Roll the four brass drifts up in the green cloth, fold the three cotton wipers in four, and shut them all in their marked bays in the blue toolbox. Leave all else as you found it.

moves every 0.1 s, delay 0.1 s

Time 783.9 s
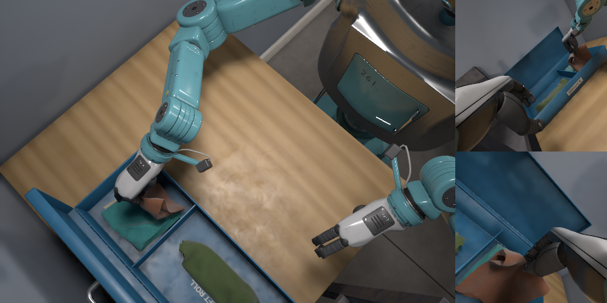C574 R455701282481597484427476436000t514536625i521550626m504550626e489682375 L551681261471595489579531553041t515481624i521425626m504425625e633682241

R496502497
R495503495
R494505494
R494506494
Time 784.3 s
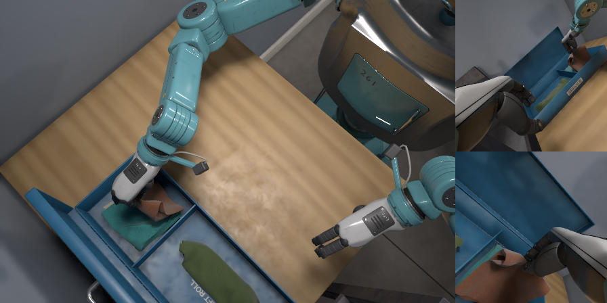C574 R453702281482597485427477436000t514536625i521550626m504550626e490682373 L551681261471595489579531553041t515481624i521425626m504425625e633682241

R494506494
R494506494501501499500
R494506494
R494506494
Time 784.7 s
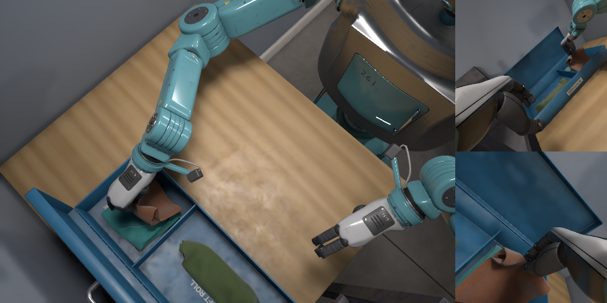C574 R451705278483598486426478436000t514536625i521550626m504550626e491682370 L551681261471595489579531553041t515481624i521425626m504425625e633682241

R494507494500499500500
R495507494500499499500
R495507495501499499500
R495508495
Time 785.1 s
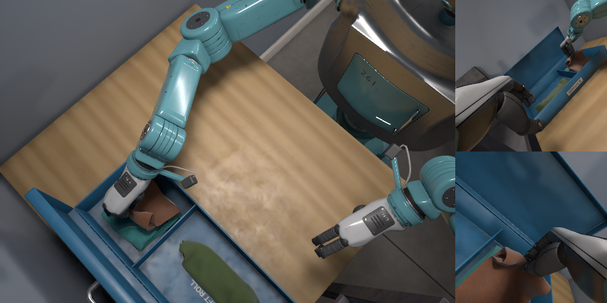C574 R448708276485598486426479435000t514536625i521550626m504550626e492682367 L551681261471595489579531553041t515481624i521425626m504425625e633682241

R495508495501499499500
R495509496
R496508496500500499500
R497509496501500499500
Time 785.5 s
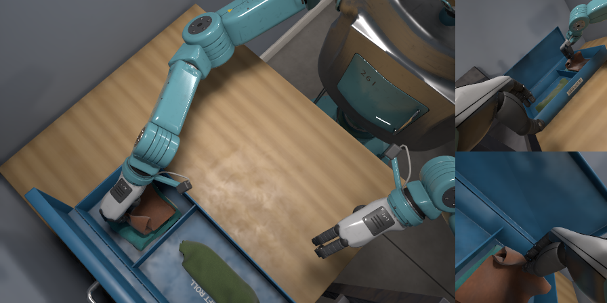C574 R446711274486598487427481435000t514536625i521550626m504550626e493682365 L551681261471595489579531553041t515481624i521425626m504425625e633682241

R497509497
R498509498
R498508498
R499506498500500499500
